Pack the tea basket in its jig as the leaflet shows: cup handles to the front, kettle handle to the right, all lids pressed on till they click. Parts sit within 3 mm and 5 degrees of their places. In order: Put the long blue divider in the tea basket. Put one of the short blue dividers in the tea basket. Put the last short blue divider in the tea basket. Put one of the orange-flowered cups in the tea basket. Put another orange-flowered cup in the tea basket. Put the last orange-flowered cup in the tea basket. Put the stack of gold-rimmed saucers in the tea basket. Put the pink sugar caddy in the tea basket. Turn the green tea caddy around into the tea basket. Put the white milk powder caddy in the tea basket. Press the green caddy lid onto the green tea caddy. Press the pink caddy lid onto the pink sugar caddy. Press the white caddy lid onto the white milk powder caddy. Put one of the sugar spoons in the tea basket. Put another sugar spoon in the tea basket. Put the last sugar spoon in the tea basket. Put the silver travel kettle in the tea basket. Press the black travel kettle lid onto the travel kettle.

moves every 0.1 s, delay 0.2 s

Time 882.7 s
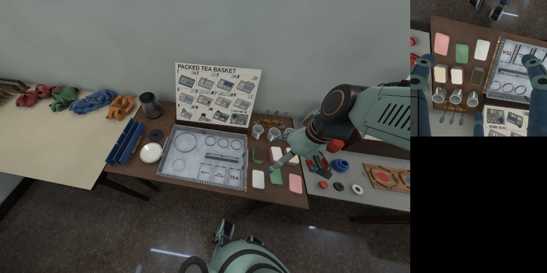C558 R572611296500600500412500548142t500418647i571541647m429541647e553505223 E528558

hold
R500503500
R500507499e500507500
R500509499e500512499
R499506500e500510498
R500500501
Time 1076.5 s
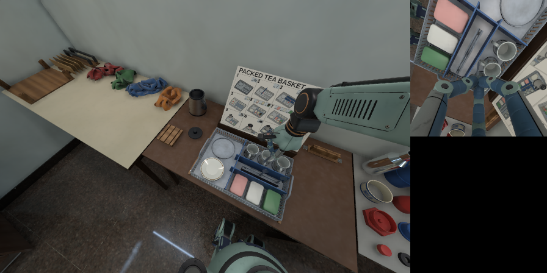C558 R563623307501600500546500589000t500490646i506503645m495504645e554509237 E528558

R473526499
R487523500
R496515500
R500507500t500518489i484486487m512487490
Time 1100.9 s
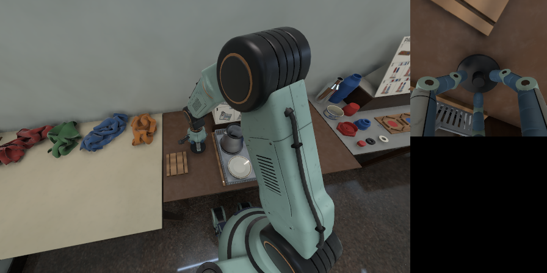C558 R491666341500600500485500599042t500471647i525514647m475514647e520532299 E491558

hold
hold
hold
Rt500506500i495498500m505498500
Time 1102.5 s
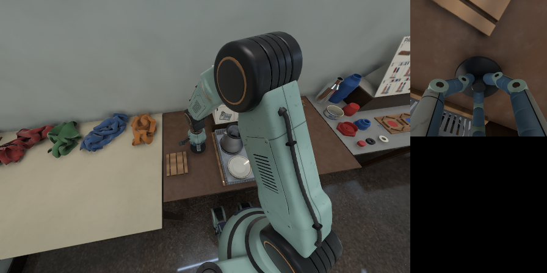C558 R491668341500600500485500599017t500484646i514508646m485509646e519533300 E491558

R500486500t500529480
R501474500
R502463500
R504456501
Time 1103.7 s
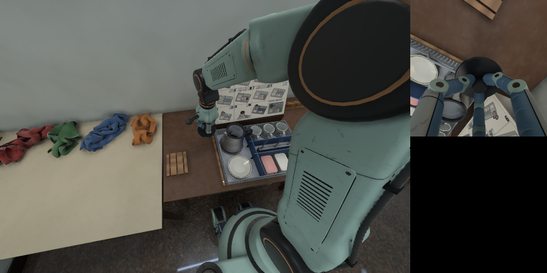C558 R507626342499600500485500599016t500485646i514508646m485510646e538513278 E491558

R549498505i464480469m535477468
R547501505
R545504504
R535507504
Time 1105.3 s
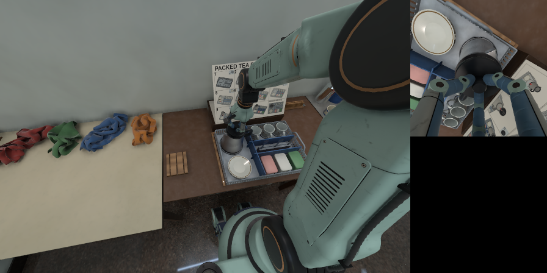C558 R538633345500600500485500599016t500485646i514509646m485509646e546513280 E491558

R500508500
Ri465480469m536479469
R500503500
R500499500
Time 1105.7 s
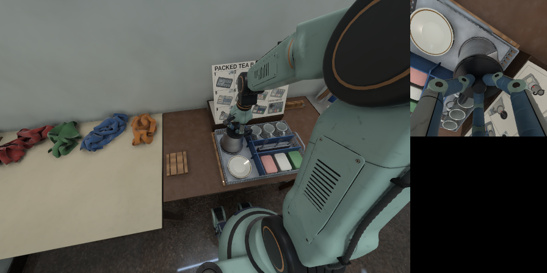C558 R538634346500600500485500599016t500485645i514508645m485509646e545513281 E491558

R500498500
hold
hold
Rt500516492i480488488m520488488
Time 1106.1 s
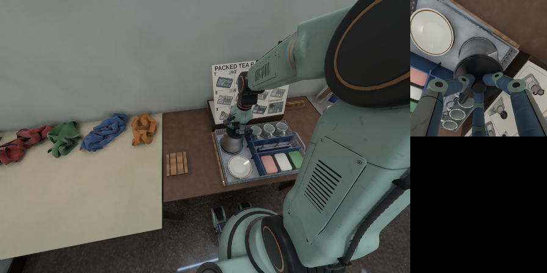C558 R538634345500600500485500599016t500485645i514508646m485509646e546513281 E491558

Rt500499500i499500500m501500500
Rt500498500i502501500m499501500
Rt500496500i503502500m497502500
Rt500492499i507504499m494504499
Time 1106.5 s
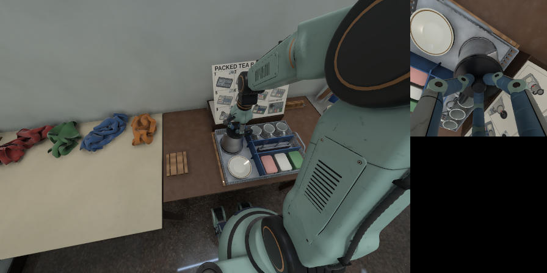C558 R538634345500600500485500599021t500482646i516509647m483510647e546513281 E491558

Rt500491500i508504500m493504500
Rt500494500i506503500m495503500
Rt500498501
hold
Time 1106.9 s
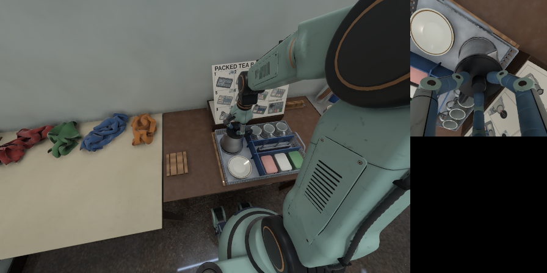C558 R538634345500600500485500599037t500473646i523513646m477514646e546513280 E491558

hold
hold
hold
R500491500t500487500i510506500m489506500
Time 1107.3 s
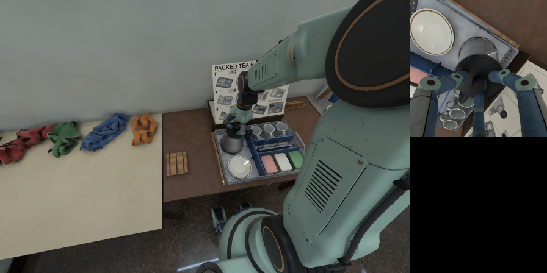C558 R538634345500600500485500599038t500473647i524513646m477514646e546513280 E491558

R500481500t500481500i516509500m484509500
R501470495
R502463489
R504464478
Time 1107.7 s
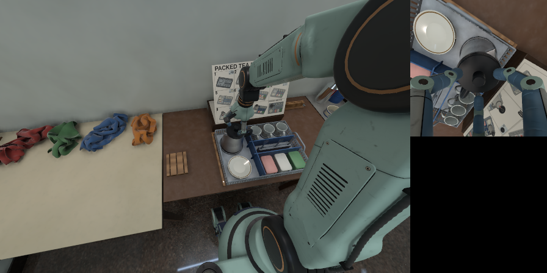C558 R538626344500600500485500599068t500457647i536521646m464521647e546511275 E491558

R506470467
R506477462
R506482463
R505488472
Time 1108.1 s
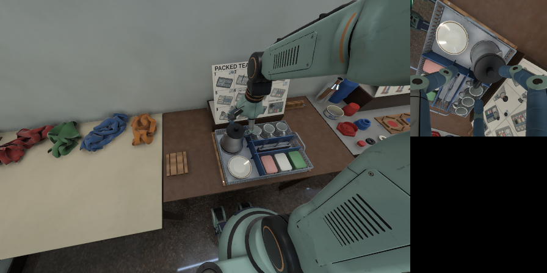C558 R540613332499600501485499599075t500454647i539522646m461523646e549505257 E491558

R503492482
R501496491
hold
hold
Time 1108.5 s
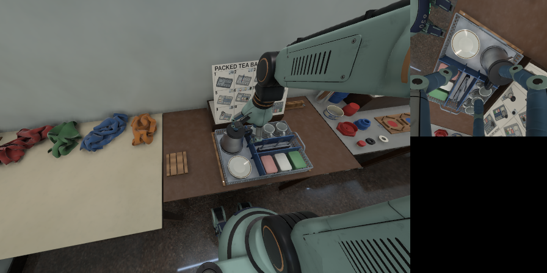C558 R542609323499600501485499599075t500454647i539522646m461523646e550504247 E491558

hold
hold
hold
hold
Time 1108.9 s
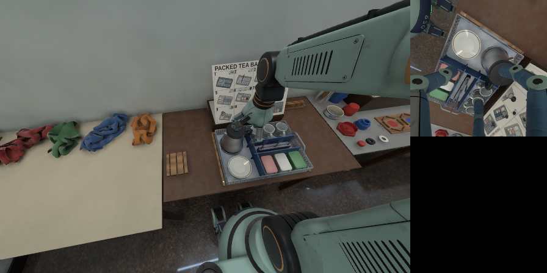C558 R542609323499600500485500599075t500454647i539522646m461523646e550504247 E491558

hold
hold
hold
hold
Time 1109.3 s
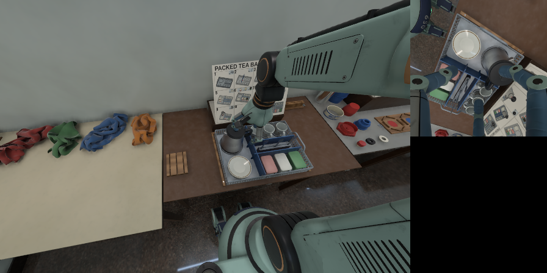C558 R542609323499600500485500599075t500454647i539522646m461523646e550504247 E491558

hold
hold
hold
hold
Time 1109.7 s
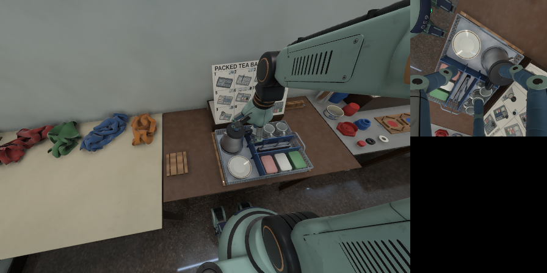C558 R542609323499600500485500599075t500454647i539522646m461523646e550504247 E491558

hold
hold
hold
hold
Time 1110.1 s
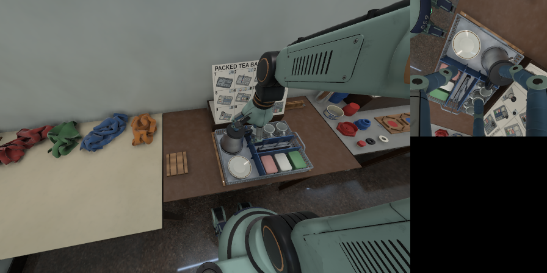C558 R542609323499600500485500599075t500454647i539522646m461523646e550504247 E491558

done
